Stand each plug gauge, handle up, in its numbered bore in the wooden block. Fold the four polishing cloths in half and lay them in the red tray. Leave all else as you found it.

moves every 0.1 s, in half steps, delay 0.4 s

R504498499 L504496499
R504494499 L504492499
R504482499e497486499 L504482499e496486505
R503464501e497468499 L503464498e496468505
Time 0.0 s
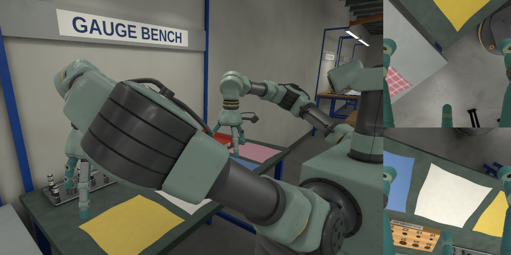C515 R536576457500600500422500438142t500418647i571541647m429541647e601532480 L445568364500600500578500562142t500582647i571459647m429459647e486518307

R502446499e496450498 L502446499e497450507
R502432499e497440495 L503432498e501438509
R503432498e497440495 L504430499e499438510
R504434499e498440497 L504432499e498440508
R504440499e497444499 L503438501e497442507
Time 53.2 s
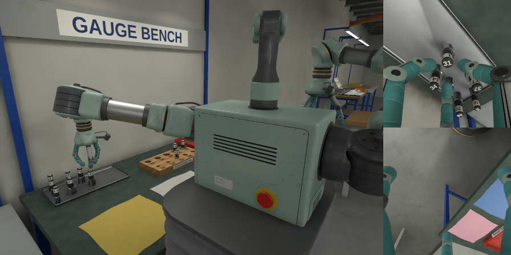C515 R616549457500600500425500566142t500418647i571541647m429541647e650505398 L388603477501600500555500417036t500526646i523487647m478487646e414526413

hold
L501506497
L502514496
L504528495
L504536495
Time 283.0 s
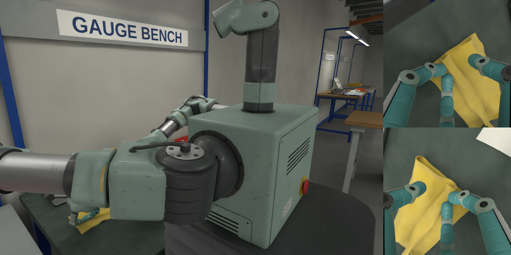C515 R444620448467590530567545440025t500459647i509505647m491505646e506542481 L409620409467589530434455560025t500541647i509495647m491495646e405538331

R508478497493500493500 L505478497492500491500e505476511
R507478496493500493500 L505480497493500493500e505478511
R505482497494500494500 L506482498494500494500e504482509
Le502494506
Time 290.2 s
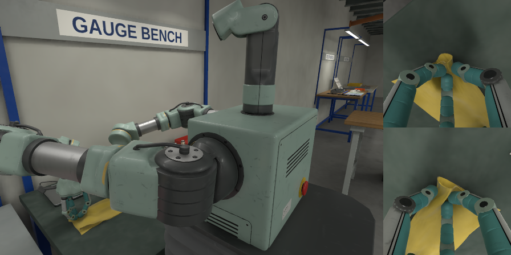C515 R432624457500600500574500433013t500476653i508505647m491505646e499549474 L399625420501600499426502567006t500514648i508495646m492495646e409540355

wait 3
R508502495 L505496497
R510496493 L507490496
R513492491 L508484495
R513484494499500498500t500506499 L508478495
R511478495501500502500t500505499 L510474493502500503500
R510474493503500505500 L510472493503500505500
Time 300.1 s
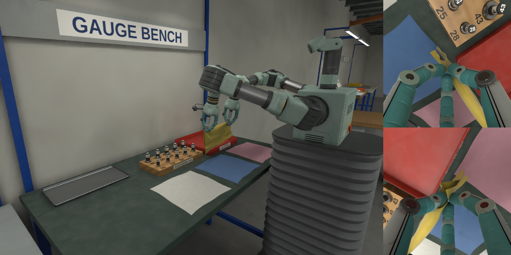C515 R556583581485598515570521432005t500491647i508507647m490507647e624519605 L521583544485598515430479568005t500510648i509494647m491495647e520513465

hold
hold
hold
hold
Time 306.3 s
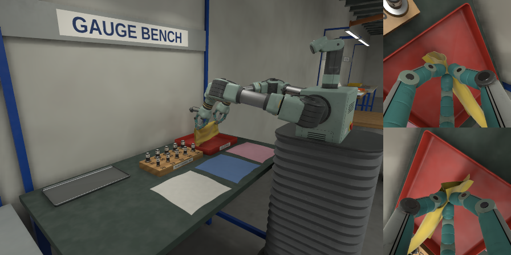C515 R543594631466589530566546441005t500491647i508507647m491507647e634533618 L510594594466589531434454560005t500510648i509494647m491495647e533527506

R482512519506500506500 L480512518506500506500
R479508519504500507500 L479510519506500506500
R479508519504500507500 L479508519504500507500
R479510519504500507500 L479510519504500507500
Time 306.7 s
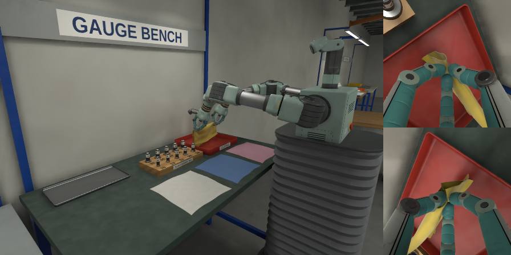C515 R541597633465588532566547441005t500491647i508507647m491507647e632536617 L507597596465588532435453559005t500510648i509494647m491495647e534530508

R482510519506500506500 L479510519504500507500
R480512518506500506500 L480512518507500507500
R482514517506500506500 L482514517507500507500
R482514517507500507500 L482514517507500507500
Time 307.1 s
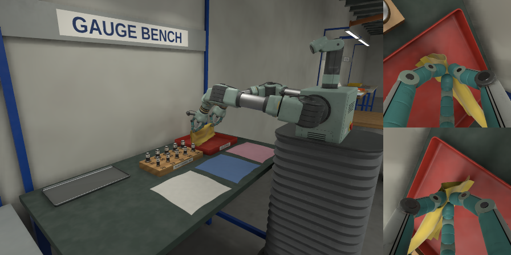C515 R537600637462586534564551443005t500491647i508507647m490507647e630539616 L504600599463586534436449558005t500510648i509494647m491495647e535534510

R482514517507500507500 L482514517506500506500
R482516517505500508500 L482516517506500506500
R484516515504500507500 L484516515506500506500
R485514514504500507500 L484514513504500507500
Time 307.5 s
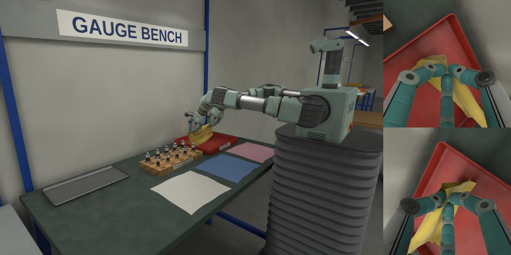C515 R533602640460584536563554444005t500491647i508507647m490507647e627542614 L500602603460584537438445556005t500510648i509494647m491495647e536537512

R489510509 L489510509
R494506506 L493506504502500503500
hold
hold
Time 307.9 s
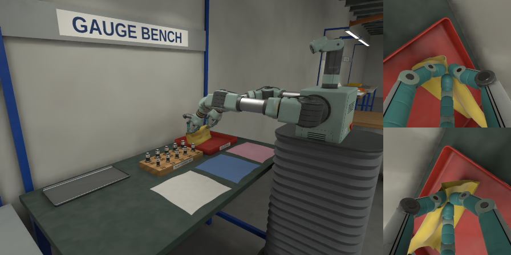C515 R530605643457581539561558446005t500491647i508507647m491507647e625546613 L496605606457581539440442554005t500510648i509494647m491495647e537541515

hold
R504494495 L504496495
R507494493 L506494494
R512492490499500498500 L511490491499500498500
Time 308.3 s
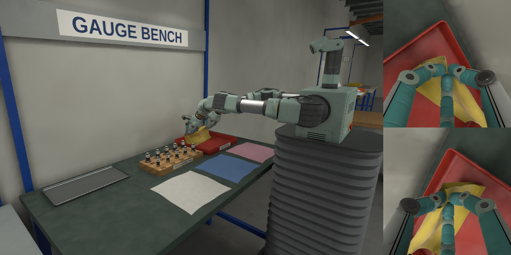C515 R528607645455580540560560447005t500491647i508507647m490507647e624548612 L494607608455580540441440554005t500510648i509494647m491495647e538543516

R516490485498500497500 L513486487498500497500
R520486480497500495500 L517482482497500495500
R522486476496500493500 L519480478495500496500
R527484475493500493500 L522480476494500494500
R528486474493500493500 L524480475494500494500
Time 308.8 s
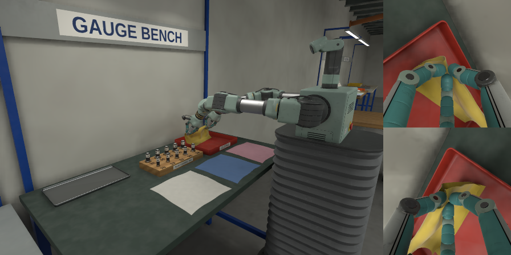C515 R528606644455580540560560447005t500491647i508507647m491507647e625547612 L495606607455580541441440553005t500510648i509494647m491495647e538543516

R527486475494500494500 L524480475494500494500
R525488476494500494500 L524480475494500494500
R525492476 L523484477496500493500
R523492477497500495500 L520484480497500495500
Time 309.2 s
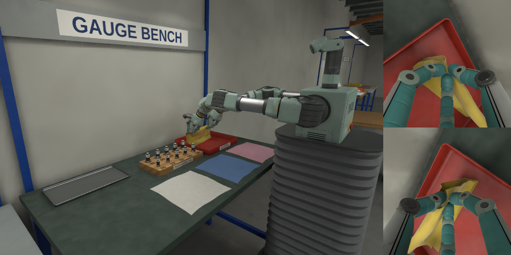C515 R531605641458582538561557445005t500491647i508507647m491507647e626545614 L497604605457582539439442555005t500510648i509494647m491495647e536540513

R525494476497500495500 L520488482497500495500
R525494479497500495500 L521488481495500496500
R525496479495500496500 L521490481495500496500
R525498479495500496500 L521490481495500496500
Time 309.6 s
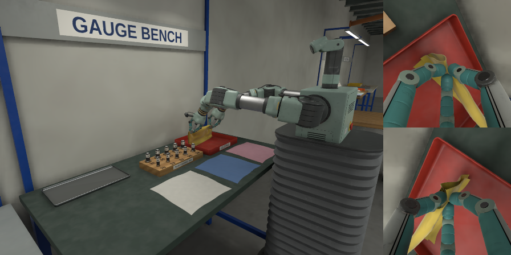C515 R535603638460585535563553443005t500491647i508507647m490507647e629542616 L501601601460584536438446557005t500510648i509494647m491495647e535536511

R525498479495500496500 L520490482497500495500
R523496480497500495500 L520492482497500495500
R518496483 L515492486
R514496488 L512494490498500497500
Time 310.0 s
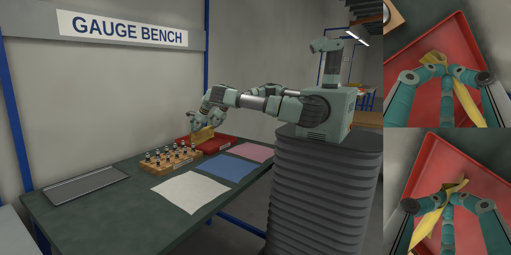C515 R539603634463586534564550443005t500491647i508508647m490507647e631540617 L504600598462586534436449558005t500510648i509494647m491495647e534534509

R509496492499500498500
hold
hold
hold
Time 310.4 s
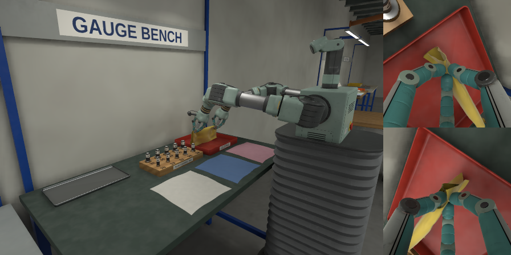C515 R542603631465588532566548441005t500491647i508508647m490507647e633539618 L507599596464588533435452559005t500510648i509494647m491495647e533532507

hold
R502498499
hold
hold
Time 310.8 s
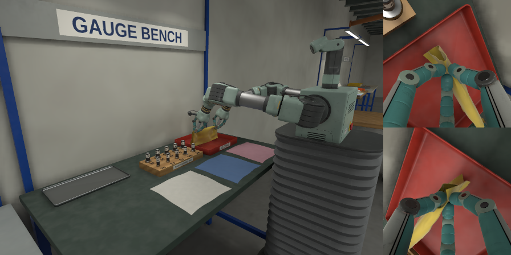C515 R543603630465588531566547441005t500491647i508508647m490507647e633539619 L507599595465588532435453559005t500510648i509494647m491495647e533532507

hold
hold
hold
hold
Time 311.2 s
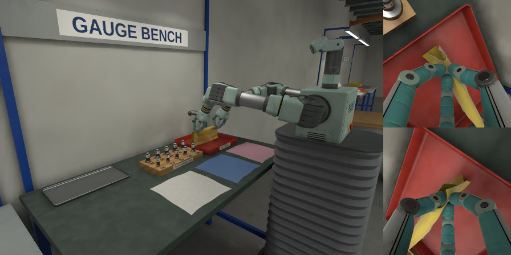C515 R543603630465588531566547441005t500491647i508508647m490507647e633539619 L507599595465588532435453559005t500510648i509494647m491495647e533532507

hold
R502500499501500502500 L501500497
R500504500 L499504498501500502500
R497510502 L497512499
R494516506502500503500 L497516502502500503500
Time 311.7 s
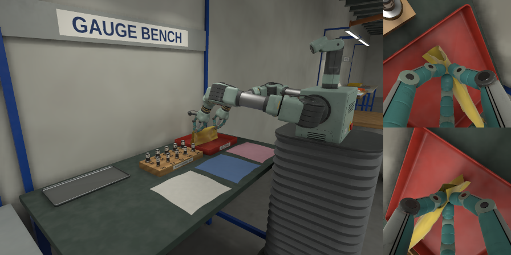C515 R543603630465588531566547441005t500491647i508508647m491507647e633539619 L507599595465588532435453559005t500510648i509494647m491495647e533532507

R491518508 L493518504503500505500
R489516512503500505500 L491516508504500507500
R487512513505500504500 L488514510504500507500
R484510515506500506500 L485510514506500506500
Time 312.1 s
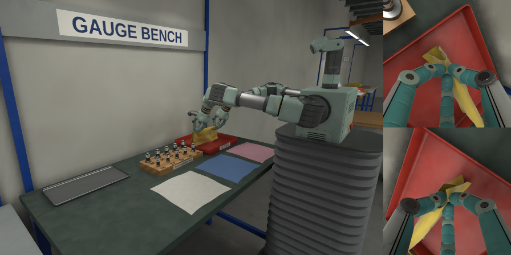C515 R542604631465588532566547441005t500491647i508508647m490507647e633540619 L507600595465588532435452559005t500510648i509494647m491495647e533532507

R484508515506500506500 L485510514506500506500
R484510515506500506500 L485510514506500506500
R483510514505500508500 L486512512506500506500
R484510513507500507500 L487512513506500506500
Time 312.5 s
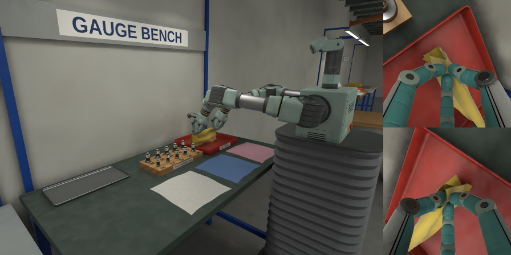C515 R541607632463587533565549442005t500491647i508508647m490507647e632542618 L505603596463587534436450558005t500510648i509494647m491495647e533535508

R487510513507500507500 L486514512506500506500
R489510512507500507500 L487514513504500507500
R489510512505500508500 L486512512505500508500
R488510510504500507500 L486510512
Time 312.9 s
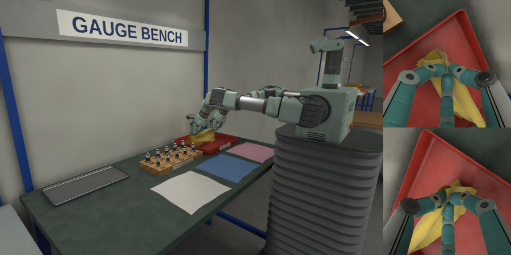C515 R537609635461585536563553444005t500491647i508508647m490507647e630545617 L502605599460584537438446556005t500510648i509494647m491495647e534538509

R491506508503500505500 L491510508506500506500
R493504504505500504500 L493506504
L498502501
L500498500
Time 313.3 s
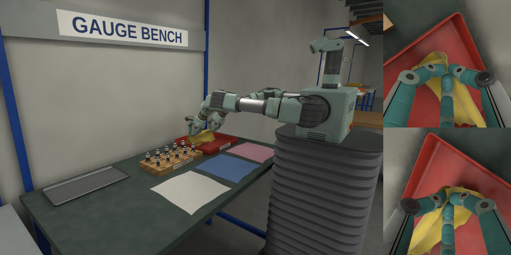C515 R534611638457582539561558446005t500491647i508508647m491507647e629548616 L500607602457582539439442555005t500510648i509494647m491495647e534541511

hold
R503498498500500500500
hold
hold
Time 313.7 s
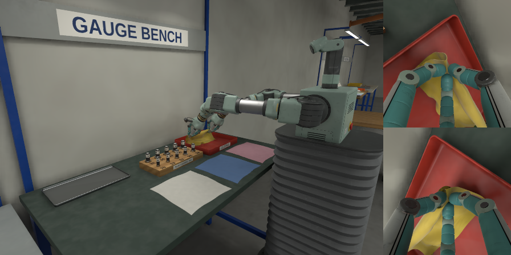C515 R533612639455580540560560447005t500491647i508508647m491507647e629549615 L498609603456580541441440554005t500510648i509494647m491495647e535543511

R502498499 L502498499
R501498502 L500500500501500502500
R498500504501500502500 L497504502
R494502506502500503500 L493508504502500503500
R493504507503500505500 L490510507503500505500
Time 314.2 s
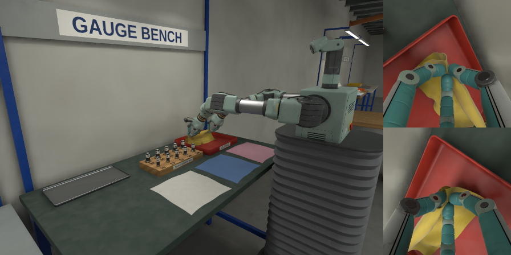C515 R533612639455580541559560447005t500491647i508508647m491507647e628549615 L498609604456580541441439553005t500510648i509494647m491495647e535543512

R492506510 L489510509
R492506510503500505500 L488510508503498505500
R494508509505500504500 L490510507505500504500
R494508509505500504500 L492514505505500504500
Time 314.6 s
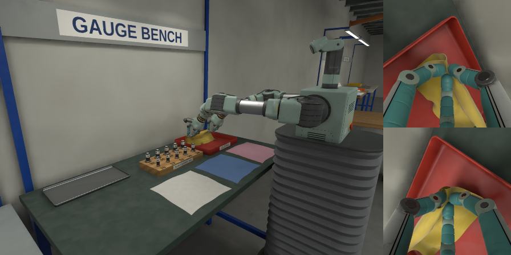C515 R532613640455579541559561447005t500491647i508508647m491507647e628550615 L497610604455579542441439553005t500510648i509494647m491495647e535544512

R496510508 L492516505
R494510506503500505500 L492518505502500503500
R494512506 L493516507503500505500
R494512506503500505500 L496518505
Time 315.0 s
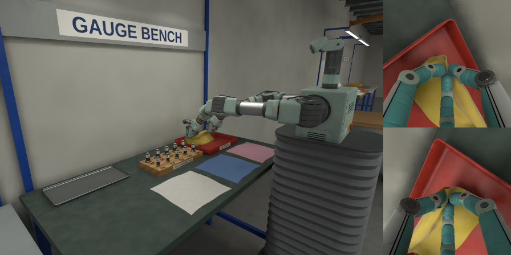C515 R530615642453577543558564449005t500491647i508507647m490507647e627552614 L494612606453577543443436552005t500510648i509494647m491495647e536547514

R496512505 L495518503
R498510504 L497514502502500503500
L498508501
R500500500501500502500 L502504499
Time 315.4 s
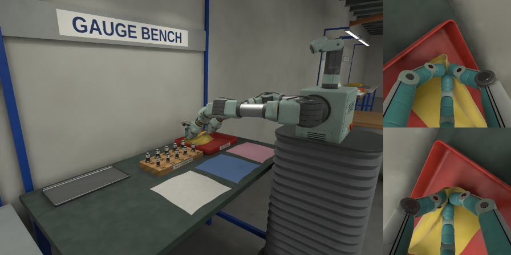C515 R528617644451575544556566450005t500491647i508507647m490507647e626554613 L493616608452575544444434551005t500510648i509494647m491495647e537550515

hold
R503498498
hold
hold
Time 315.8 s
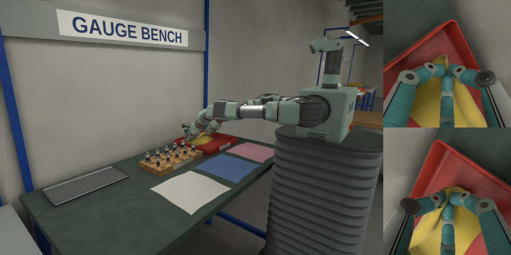C515 R527619645450575544556567450005t500491647i508507647m490507647e626557612 L492618609450574545445433550005t500510648i509494647m491495647e538553516

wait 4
L504496495
hold
hold
hold
Lt500508499
Lt500508498
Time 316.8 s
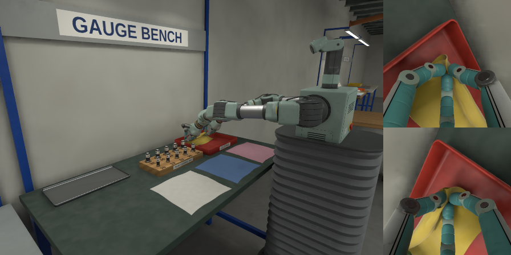C515 R527619645450574545555567450005t500491647i508507647m490507647e626557612 L492619609450574545445433550005t500510648i509494647m491495647e538553516

Lt500508498
Lt500511500
Lt500514501
Lt500515501
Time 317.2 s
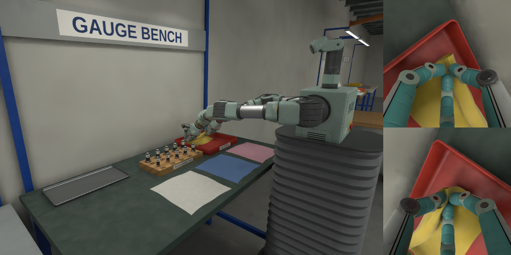C515 R527619645450574545555567450005t500491647i508508647m491507647e626557612 L492619609450574545445433550007t500513647i509495647m491495647e538553516

Lt500515501
Lt500515500
hold
hold
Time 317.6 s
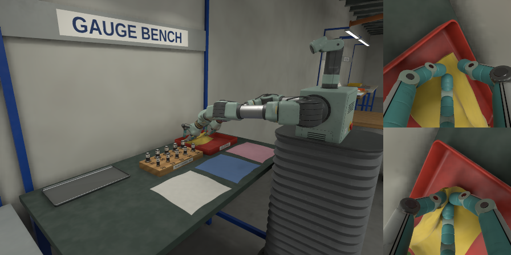C515 R527619645450574545555567450005t500491647i508508647m491507647e626557612 L492619609450574545445433550016t500528646i509495647m491495647e538553516

hold
hold
Rt500493499
hold
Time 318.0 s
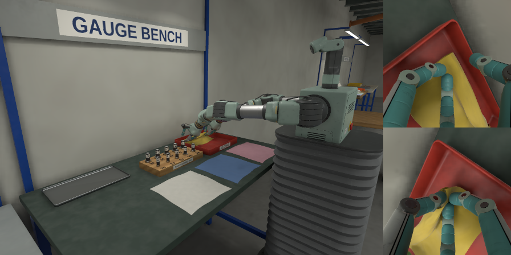C515 R527619645450574545555567450005t500491647i508508647m491507647e626557612 L492619609450574545445433550026t500543647i509495647m491495647e538553516

Rt500492498
Rt500490500
Rt500488500
Rt500486501
Rt500485501
Rt500484500
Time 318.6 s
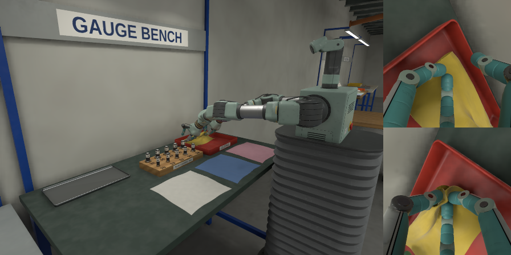C515 R527619645450574545555567450008t500484646i509506647m491505647e626557612 L492619609450574545445433550028t500545647i509495647m491495647e538553516

Rt500487500
hold
hold
hold
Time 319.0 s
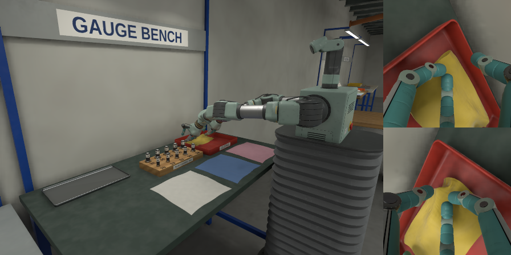C515 R527619645450574545555567450017t500470646i509505647m491505647e626557612 L492619609450574545445433550028t500545647i509495647m491495647e538553516

hold
R502492499 L503492498
R500486500 L502486499
R498478501 L500476500
R497472502 L498470501
R498466501 L500466500
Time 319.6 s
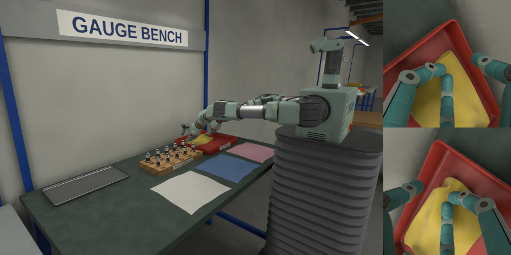C515 R527619645450574545555567450027t500455647i509505647m491505647e626557612 L492619609450574545445433550028t500545647i509495647m491495647e538553516

R498464501 L503466498499498498500
R502462499498500497500 L507462496498500497500
R505462497496500493500 L511460491496500493500
R507458493493500493500 L514458488495500492500
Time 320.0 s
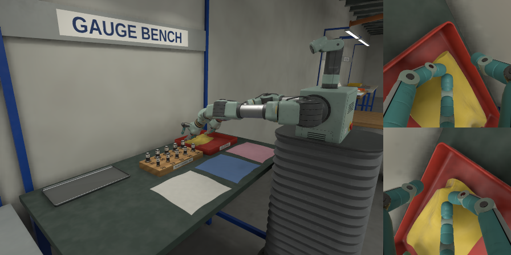C515 R527617645450574545555567450027t500455647i509505647m491505647e625556612 L491616609450574545445433550028t500545647i509495647m491495647e538552516

R511456491493500493500 L515458486492500491500
R512458490493500493500 L515460486493500493500
R511462491493500493500 L515464486493500493500
R509470492496500493500 L512472490
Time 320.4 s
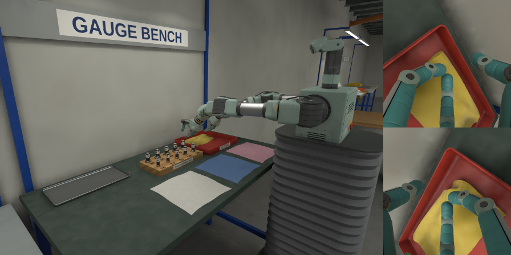C515 R526611646451575544556566450027t500455647i509505647m491505647e625552612 L492611609451575544444434551028t500545647i509495647m491495647e538548516

R507478493497500495500 L509480492497500495500
L506488494
L504492495
R503496498
